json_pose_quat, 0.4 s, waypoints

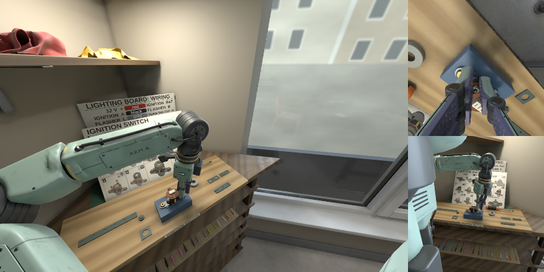R 556 -138 103, 11 13 -98, -78 63 0, 8. Base. Camera 236 -44 485, 77 -43 -47, -48 -87 0
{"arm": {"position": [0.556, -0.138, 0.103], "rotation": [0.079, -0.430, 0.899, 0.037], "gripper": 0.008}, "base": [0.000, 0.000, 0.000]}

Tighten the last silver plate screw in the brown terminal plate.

{"arm": {"position": [0.552, -0.135, 0.103], "rotation": [0.085, -0.226, 0.970, 0.018], "gripper": 0.012}}
